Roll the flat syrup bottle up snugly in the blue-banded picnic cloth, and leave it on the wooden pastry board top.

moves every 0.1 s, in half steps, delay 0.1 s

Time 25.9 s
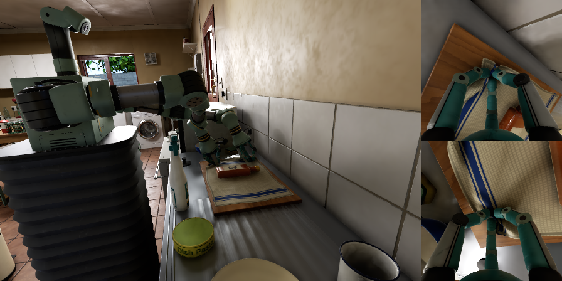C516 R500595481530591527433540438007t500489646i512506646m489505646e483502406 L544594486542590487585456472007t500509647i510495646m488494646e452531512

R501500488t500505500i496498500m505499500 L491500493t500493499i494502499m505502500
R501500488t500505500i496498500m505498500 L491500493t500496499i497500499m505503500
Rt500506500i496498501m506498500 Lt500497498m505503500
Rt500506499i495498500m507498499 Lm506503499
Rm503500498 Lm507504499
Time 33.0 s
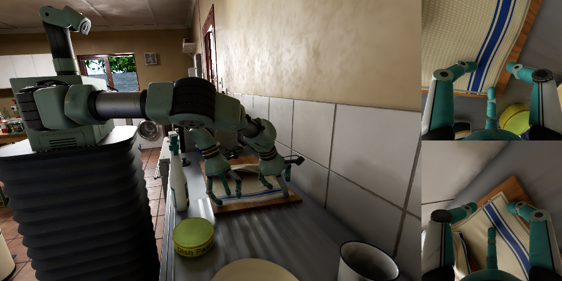C516 R558593411537590523423543452059t500462647i533518647m467519646e489509354 L509593400531593483581464454059t500538647i533482646m468481646e460530474

Li499498501m499499501
Ri499502500m499501501 Lm499498502
hold
R498502500m499502501 Li499497501m499497502
R498494500i499502500
R498488502 Li499496501m498497502
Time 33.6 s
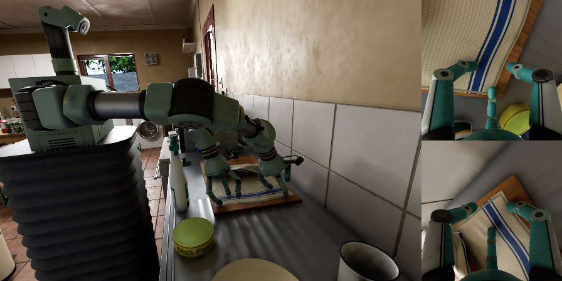C516 R558593411537590523424544452059t500462647i533518646m468518646e489509355 L509594400531593483581464454059t500538647i533483646m468483646e460530474

R495488510 Lm498497502
R494492516 Lm498497502
R495502514i501500500m500499500 Li499496501m498497502
R497510508i501499500
R498510502 Lm497496501
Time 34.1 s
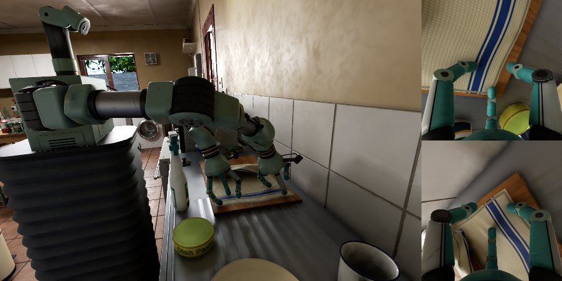C516 R557592413537590523424543452060t500462647i532520646m467520647e489509355 L509593400531593483581464454059t500538647i533482647m468482647e460530474

hold
Rm500501500
Li499496501
R498504502i500501501m500502500
Rt500505500i497499501m504499501 Lt500496500i495500500m502500501
R496504504i496498501 L498508504t500495500i495502500m504502500
R494504503t500505500i496498500m504499500 L497508506t500495500i495502500
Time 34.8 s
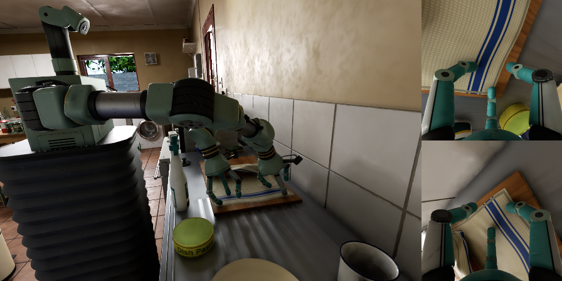C516 R557593413537590523423543453058t500463647i532518646m467518646e489510356 L509593400531593483581464454058t500537647i533482647m468482646e460530473

R491504505t500505500i495498500m505498500 L499506510t500495500i495502500m505502500
R491504505t500505500i495498500m505498500 L499506510t500495500i495502500m505501500
R491504505t500505500i495499500 L499506512t500495500
R489502505t500505500i495499500m504499500 L499506510t500495500i496502500m504501500
R489502505t500505500i496499500m504499500 L499504512t500495500i496501500m504500500
